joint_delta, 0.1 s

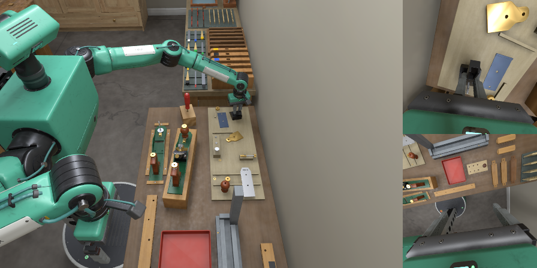R joints 14 118 10 118 126 -97 29, 376 -438 523, 0 0 -100, 0 -100 0, 110. L joints 78 33 -105 42 99 -68 -68, 753 419 62, -1 0 -100, -97 -23 1, 17. Torso joints 686. Base. Camera 590 -663 1116, -2 65 -76, 100 2 -1

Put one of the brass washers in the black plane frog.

L500499500498500499502483 B500500500
